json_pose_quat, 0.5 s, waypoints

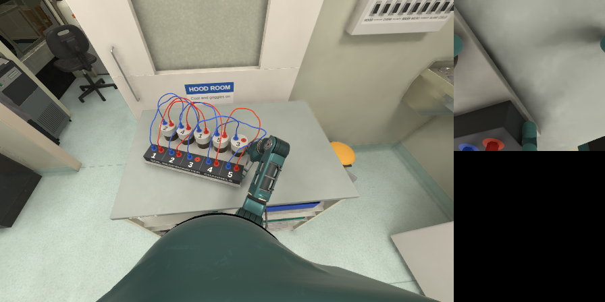R 482 -193 892, 3 8 -100, -98 -18 -4, 138, tips 0 -77 153, 70 40 153, -64 37 154. Base. Head -8 54. Camera 100 -15 1570, 58 -8 -81, -14 -99 0
{"arm": {"position": [0.482, -0.193, 0.892], "rotation": [0.041, -0.769, 0.638, 0.015], "gripper": 0.138, "thumb": [0.000, -0.077, 0.153], "index": [0.070, 0.040, 0.153], "middle": [-0.064, 0.037, 0.154]}, "base": [0.000, 0.000, 0.000], "head": [-0.144, 0.950]}

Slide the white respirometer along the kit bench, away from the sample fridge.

{"arm": {"position": [0.491, -0.177, 0.899], "rotation": [0.049, -0.768, 0.639, 0.020], "gripper": 0.148, "thumb": [0.000, -0.085, 0.151], "middle": [-0.075, 0.043, 0.150]}}
